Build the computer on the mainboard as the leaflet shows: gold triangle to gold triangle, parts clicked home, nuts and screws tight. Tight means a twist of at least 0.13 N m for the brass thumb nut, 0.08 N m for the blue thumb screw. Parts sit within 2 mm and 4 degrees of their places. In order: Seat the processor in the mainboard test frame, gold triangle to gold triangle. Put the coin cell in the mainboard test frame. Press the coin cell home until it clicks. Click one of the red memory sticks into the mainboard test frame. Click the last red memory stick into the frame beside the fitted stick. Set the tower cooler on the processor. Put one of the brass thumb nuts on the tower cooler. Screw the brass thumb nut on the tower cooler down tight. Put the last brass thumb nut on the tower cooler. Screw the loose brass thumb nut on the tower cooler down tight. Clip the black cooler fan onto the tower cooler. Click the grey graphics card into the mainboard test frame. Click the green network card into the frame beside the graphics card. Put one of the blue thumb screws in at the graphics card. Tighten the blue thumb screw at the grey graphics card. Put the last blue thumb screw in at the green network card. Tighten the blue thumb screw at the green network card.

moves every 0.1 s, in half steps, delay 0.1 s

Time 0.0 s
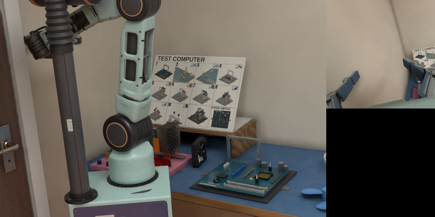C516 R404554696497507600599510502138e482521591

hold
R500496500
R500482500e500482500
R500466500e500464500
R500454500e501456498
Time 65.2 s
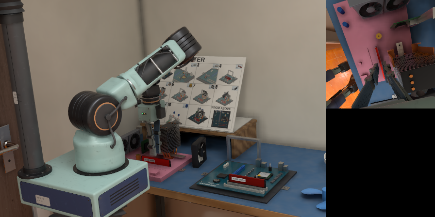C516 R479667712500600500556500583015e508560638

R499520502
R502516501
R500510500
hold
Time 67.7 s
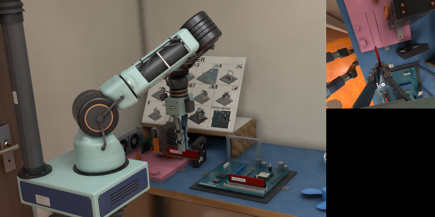C516 R510654683501600500556499583005e523546602

R580496423
R580498423
R578502422
R578506422
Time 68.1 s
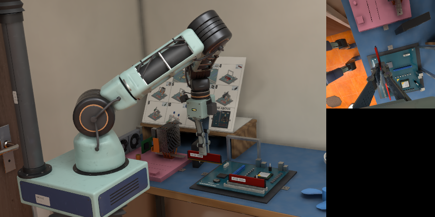C516 R527654666500600500556499583005e526545585

R578512422
R576520426
R568532433e511526450
R559538444
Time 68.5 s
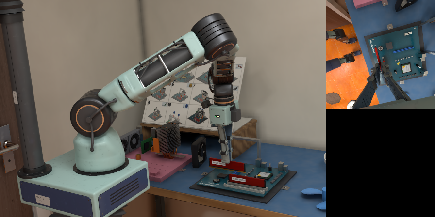C516 R544657649500600500555500583005e528548572

R538536463
R524528478
R509514491
R502504496
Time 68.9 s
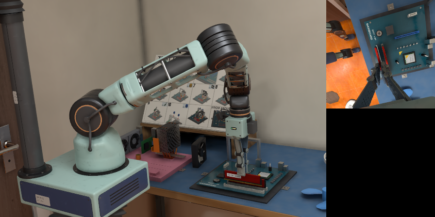C516 R551664642500600500556500583005e530552568

R500500500
hold
hold
hold
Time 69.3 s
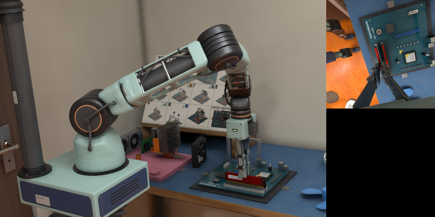C516 R551664642501600500556500583005e530552568

R499504502
R499508502
R499510502
R499510502
R499508502
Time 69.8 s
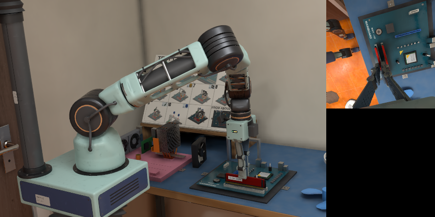C516 R551666642501600500556500583005e530553569

R500508500
hold
hold
R500508500
R500512500
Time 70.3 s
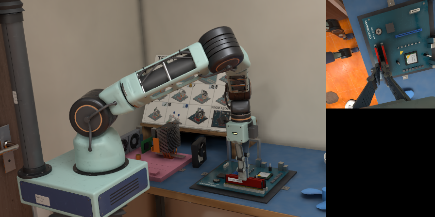C516 R551667642501600500556500583005e531553569

R498516499
R498522499
R498528499
R498536499
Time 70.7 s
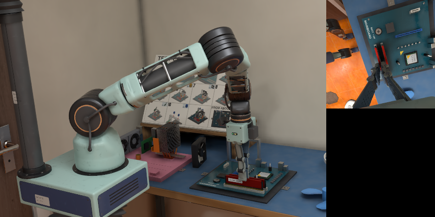C516 R551667642501600500556499583005e531554570

R499540497497502501500
R497542496
R497544496
hold
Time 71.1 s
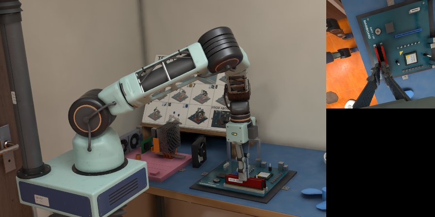C516 R552668643502600499556499583005e531554571

R497532496
R497522496
R499514497
R498506499
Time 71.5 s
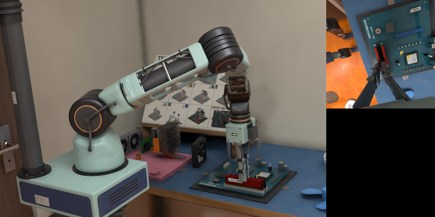C516 R551668642502600499556500583005e531553570

R498504499
R498502499
hold
hold
R498510499
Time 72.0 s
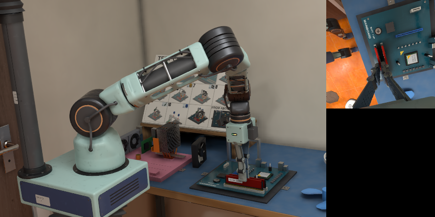C516 R551668642502600499556500583005e531553570

R499518497
R499526497
R499534497
R497540496
